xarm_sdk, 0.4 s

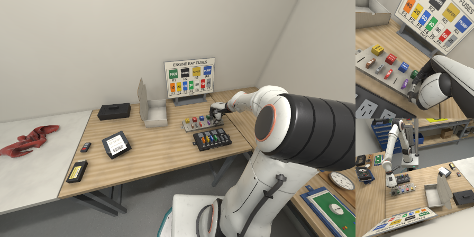R 620 -75 46, 0 0 -100, 97 25 0, 7, tips 22 49 176, 22 93 178, 9 62 96, -14 58 85, -30 58 77. Base. Camera 24 159 641, 72 2 -69, 3 -100 0
arm.set_servo_cartesian([619.8, -75.2, 45.7, -179.8, -0.1, 104.7])
arm.set_gripper_position(45)
arm.move_thumb(21.9, 48.7, 175.6)
arm.move_index(22.1, 92.7, 177.7)
arm.move_middle(9.4, 61.7, 95.5)
arm.move_ring(-13.7, 57.9, 85.3)
arm.move_little(-30.1, 58.2, 76.6)
base.move(0.0, 0.0, 0.0)

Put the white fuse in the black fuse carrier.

arm.set_servo_cartesian([619.6, -75.0, 66.9, -179.8, -0.2, 104.7])
arm.set_gripper_position(0)
arm.move_thumb(24.4, 73.5, 166.3)
arm.move_index(25.9, 66.1, 169.0)
arm.move_middle(9.4, 62.2, 90.0)
arm.move_ring(-14.7, 59.3, 80.0)
arm.move_little(-30.4, 59.5, 72.7)
